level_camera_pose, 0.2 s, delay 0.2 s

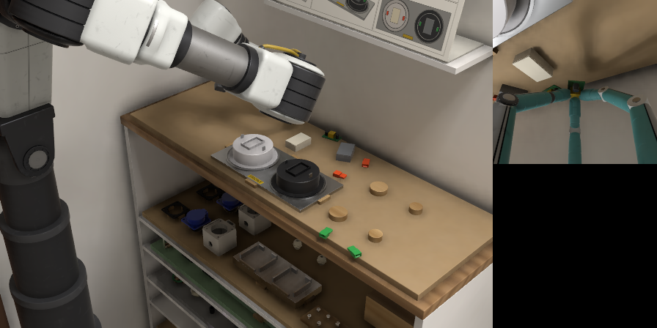R 99 756 1375, 61 78 15, 17 -31 93, 5, tips 0 -12 199, 10 8 199, -2 1 196. Base. Camera 1688, -1 55 84, 100 2 0
R525689594561578515517469593005t500500500i500500500m500500500 B500500500

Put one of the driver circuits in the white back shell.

R510682577555577532484472595000t500507497i493489496m502500499
